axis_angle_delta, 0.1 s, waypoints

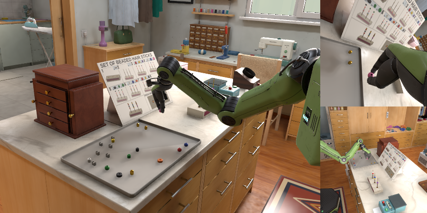R 515 -480 113, -18 -6 -98, 49 -87 -3, 4, tips 16 33 124, 16 60 125, 7 44 67, -10 41 60. Base. Camera 412 627 551, 9 -93 -36, -99 -11 4

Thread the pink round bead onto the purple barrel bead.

position: -2.4 -6.9 1.4; rotation: -0.14 -0.03 -0.99 13.8; gripper: 0.1; thumb: 0.0 0.6 -0.2; index: 0.0 -0.4 -0.1; middle: 0.0 0.0 -0.1; ring: 0.0 0.0 0.0
base: 0.0 0.0 0.0
